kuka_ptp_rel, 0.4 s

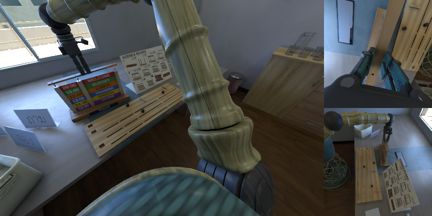R joints 137 9 37 73 -33 -77 123, 852 -45 275, 0 -4 -100, -100 -2 0, 27. Torso joints 442. Camera 117 -49 545, 58 -43 -69, -59 -81 0

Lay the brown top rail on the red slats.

PTP_REL {A1 -0.13, A2 -0.41, A3 -0.45, A4 0.37, A5 -0.29, A6 0.48, A7 0.23}
GRIP(0.0)
